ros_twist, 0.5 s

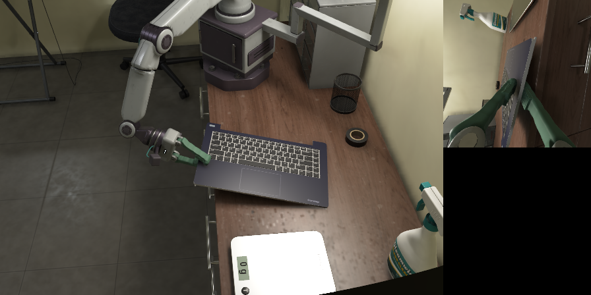R 412 239 54, -37 87 -32, 14 -29 -95, 4. Camera 955 824 938, -50 -48 -72, -66 75 -4

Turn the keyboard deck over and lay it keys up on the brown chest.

twist: {linear: {x: 0.005, y: -0.006, z: -0.074}, angular: {x: 0.09, y: 0.09, z: 0.00}}
gripper: {position: 0.000}
